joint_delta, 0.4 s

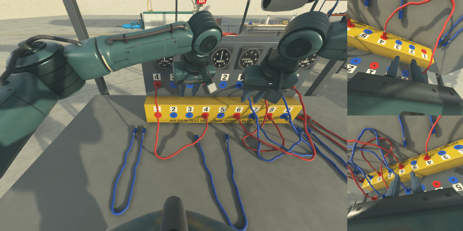R joints 127 55 -111 115 89 -80 67, 480 -249 219, 43 -7 -90, 17 99 0, 28. L joints 103 3 -84 80 76 -96 82, 520 -49 218, 43 5 -90, -13 99 0, 31. Torso joints 360. Base. Head 0 40. Camera 115 0 449, 77 0 -64, 0 -100 0

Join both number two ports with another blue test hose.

R527592496553489453502503 L456426454499472519611500 T499 B500500500 E500500
